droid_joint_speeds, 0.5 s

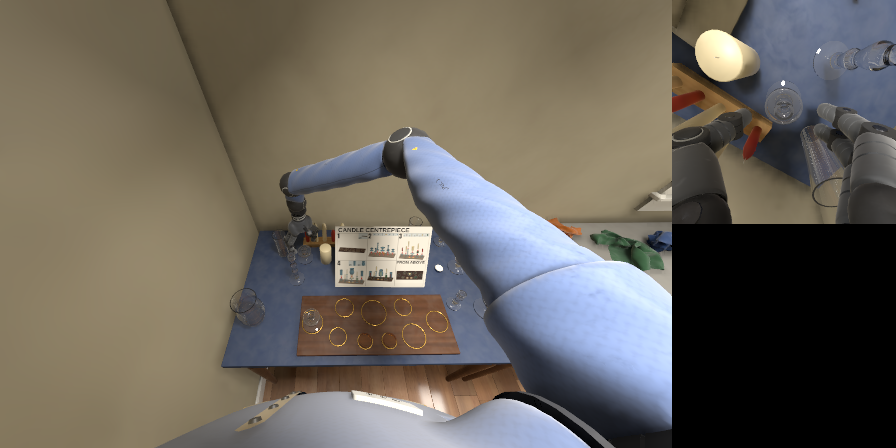R joints 84 -2 -121 68 -59 6 40, 802 148 129, 0 0 -100, -55 83 1, 85, tips 0 -54 176, 15 53 178, -15 53 178. Torso joints 911. Base. Camera 139 -3 986, 68 -1 -74, -1 -100 0

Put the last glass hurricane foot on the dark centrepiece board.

[0.00, 0.00, 0.00, -0.01, 0.00, 0.00, 0.00, 0.44, 0.000, 0.000, 0.000, 0.000, 0.000, 0.000, 0.000, 0.000, 0.000, 0.000, 0.000, 0.000, 0.000]
